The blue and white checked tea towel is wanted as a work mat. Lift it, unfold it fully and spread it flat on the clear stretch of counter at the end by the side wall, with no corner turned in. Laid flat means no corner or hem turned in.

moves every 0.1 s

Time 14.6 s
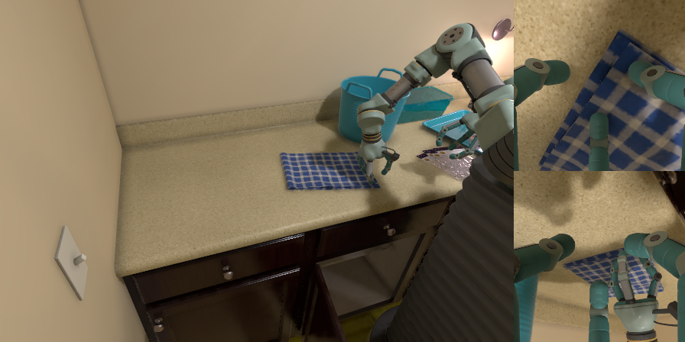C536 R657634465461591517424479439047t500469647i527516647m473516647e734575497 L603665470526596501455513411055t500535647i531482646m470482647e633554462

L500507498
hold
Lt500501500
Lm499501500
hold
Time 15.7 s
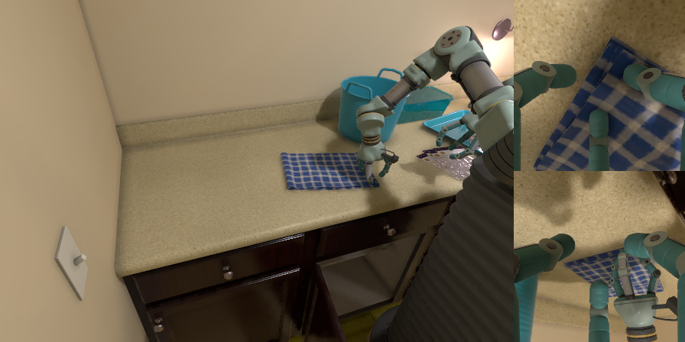C536 R657634465461591517424479439047t500469647i527516647m473516647e734575497 L603666470526597501456513411041t500529645i524486645m476486645e633555463

L499501499t500494499i492504498m508505498
L498501499t500495500i495503499m505504499
Lt500496500i496502499m505503499
L498500499t500496500i497502500m504503499
L498500499t500496500i497502500m504503499
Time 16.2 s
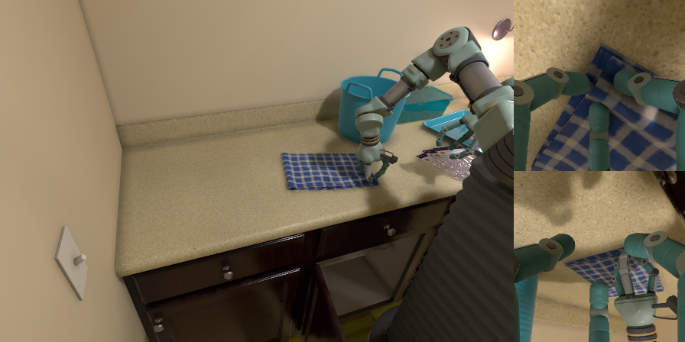C536 R657634465461591517424479439047t500469647i527516647m473516647e734575497 L602667470526597501456513411023t500522644i515491643m484490643e632556463

L498501499t500496500i497502500m504503499
L498501499t500496499i497502499m504503499
L498501499t500496499i497502499m504503499
L498501499i497502499
L498502499
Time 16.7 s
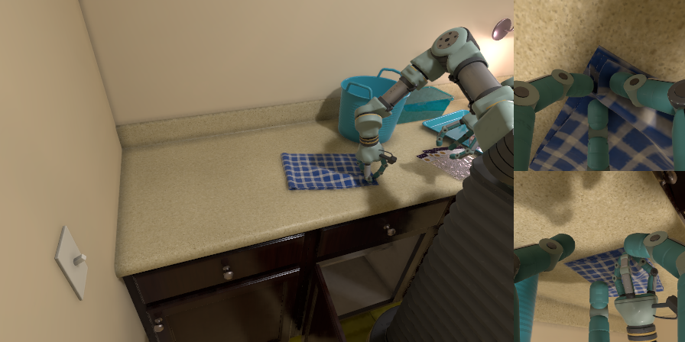C536 R657634465461591517424479439047t500469647i527516647m473516647e734575497 L601667470526596501456513411016t500518643i513493643m487491643e631556463

L497502499t500497500m504504499
Lt500497500
L497502499t500497500i497501500
Lt500497499i497501499
Lt500496500i496502499m504506498
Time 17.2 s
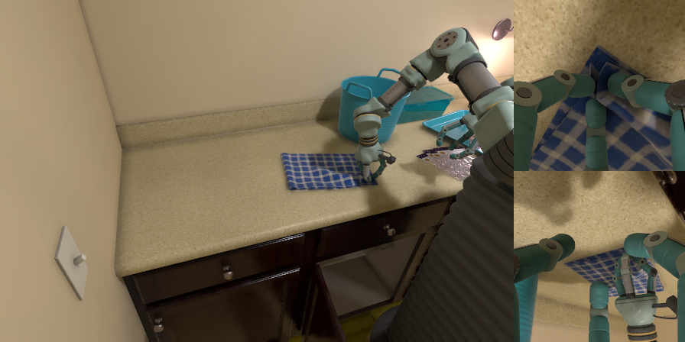C536 R657634465461591517424479439047t500469647i527516647m473516647e734575497 L601667470526597501456513411013t500516643i511494643m489491643e630557463

Lt500497500
Lt500497500
Lt500497500i497502499m503504499
hold
L500501499i497502499
Lt500497499i496502499m504505498
L500499499t500496499
L500496499
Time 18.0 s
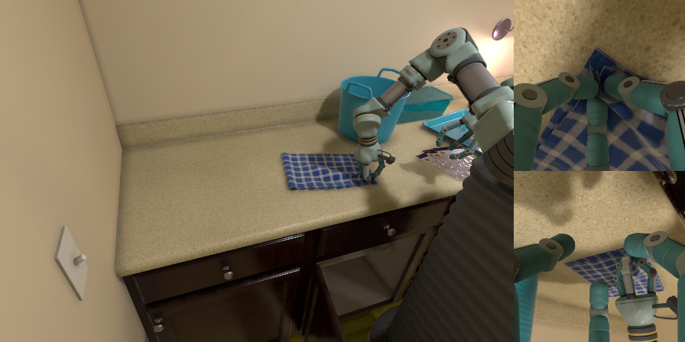C536 R657634465461591517424479439047t500469647i527516647m473516647e734575497 L600667470526597501456513411007t500514644i509495643m491493643e630557463

L500492499m504505498
L498484499t500496499i496502498
L496475499t500496499m504504498
L493464499t500496498i496502498m504504498
L490456500t500495498
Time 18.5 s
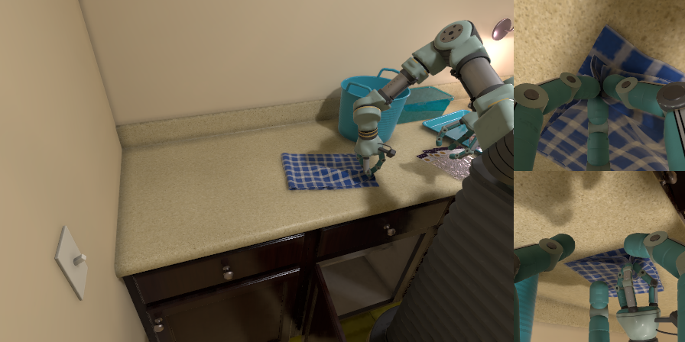C536 R657634465461591517424479439047t500469647i527516647m473516647e734575497 L599659470526596501456513411005t500512644i508496643m492494643e631552462

L489452500m504504498e499469488
L489453500e498470487
L491462500i495502498e498476489
L493472500e498484492
L496483500
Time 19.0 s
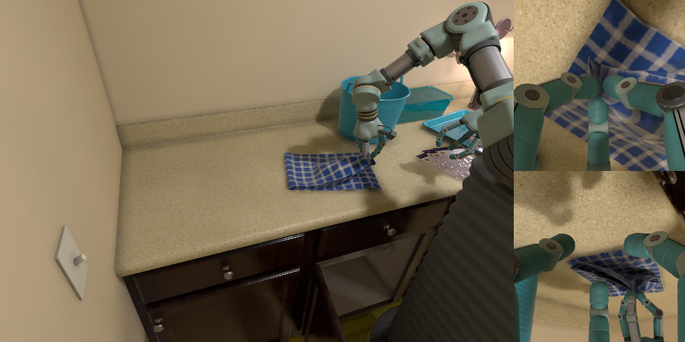C536 R657634465461591517424479439047t500469647i527516647m473516647e734575497 L595644471526597501456513411004t500512645i508496643m492494643e631541457

Lt500495498m505504498
hold
hold
Lt500494498i495502498m505504497
hold
hold
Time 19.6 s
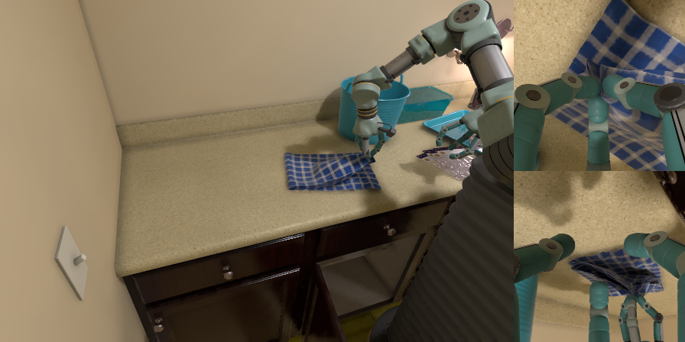C536 R657634465461591517424479439047t500469647i527516647m473516647e734575497 L595643471526596501456513411003t500512645i508496644m493495644e631540456

Lt500494497i494503497m506505497
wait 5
L502503497
L505508496
L510517494
L513525492
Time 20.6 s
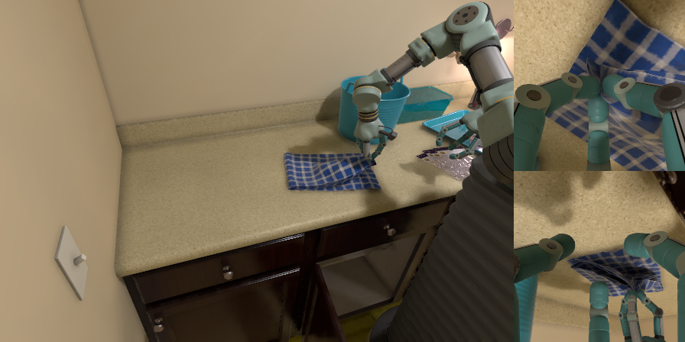C536 R657634465461591517424479439047t500469647i527516647m473516647e734575497 L596646470526596501456513411003t500512645i508496644m493495644e632541457

L515531492
L513533493
L509532497
L504529501
L500526505
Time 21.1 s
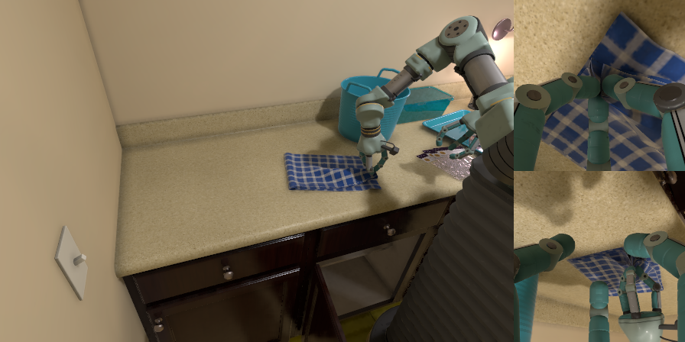C536 R657634465461591517424479439047t500469647i527516647m473516647e734575497 L600659469526596501455513411003t500512645i508496644m493495644e632549461

L498524506
L498521505
L499517503
L500513501
L501509500
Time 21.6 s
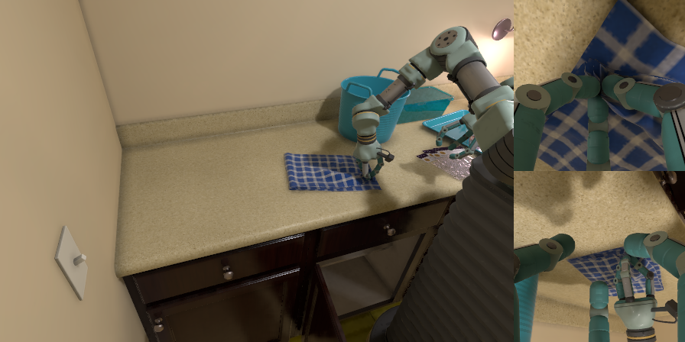C536 R657634465461591517424479439047t500469647i527516647m473516647e734575497 L600666471526596501456513411003t500511645i508496644m493495644e630556463

Lt500497498i497501498m503503498
L503504499t500503501i503497501m496499501
Lt500508502i509494503m490496503
L504503498
L504502498t500513502i510494502m485494504
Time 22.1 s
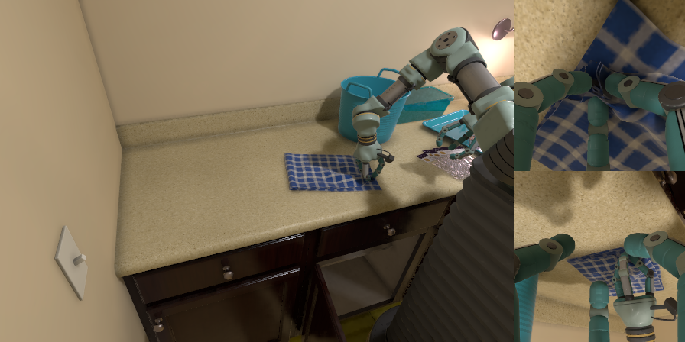C536 R657634465461591517424479439047t500469647i527516647m473516647e734575497 L600667471526597501456513411015t500515645i515491646m488492645e631556463

Lt500511502i504497500
L504501497t500516502i506496500m485493502
Lt500514502i503498500
L503500497t500517502i506497500m484491502
Lt500515502i505497500m485491502
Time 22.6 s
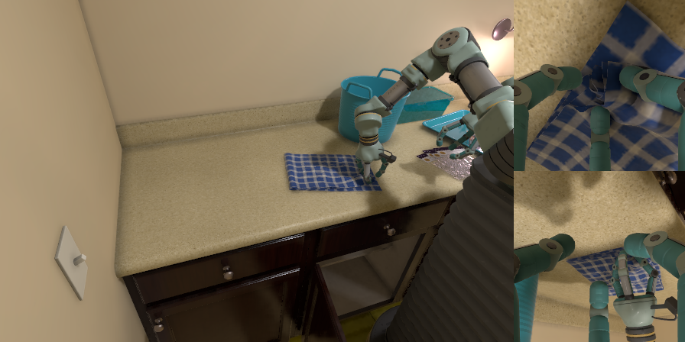C536 R657633465461591517424479439047t500469647i527516647m473516647e734575497 L601666471526597501455513411039t500530646i522487647m476487645e632556463

L503501498t500515502i506497500m484490502
L502501498t500514501i506497500m483490501
L503501498m485490501
Lt500511500i505497500m484490501
L503501498t500505500i499501500m492495502e498499500
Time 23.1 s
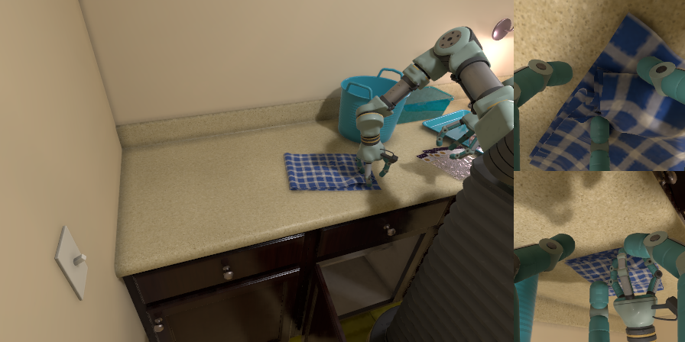C536 R657634465461591517424479439047t500469647i527516647m473516647e734575497 L602666470526597501455513411062t500544646i530483647m466481645e633556463

Lt500495500i493504499m503501501
L502501498t500489499i488507497m510505500
L502500498t500487498i488507496m513507498
L502498498t500491498
L502494498t500495499i496502499m505504499
